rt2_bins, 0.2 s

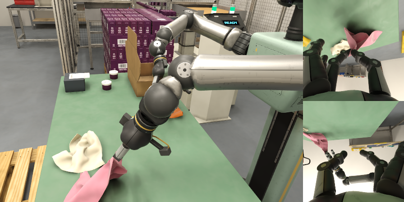R 533 -68 181, 2 82 -57, -100 2 1, 31, tips 0 -25 145, 23 103 129, 0 24 146, -23 101 131. L 773 215 153, 35 -32 -88, 67 74 0, 0, tips 0 3 143, 23 -77 145, 0 -8 149, -23 -78 145. Base. Camera 836 689 587, -26 -84 -48, -96 27 4

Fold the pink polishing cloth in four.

0 128 128 128 128 128 128 190 128 128 128 128 128 128 128 128 128 128 128 128 121 126 148 130 130 119 255 128 128 128 128 128 128 128 128 128 128 128 128 128 128 128
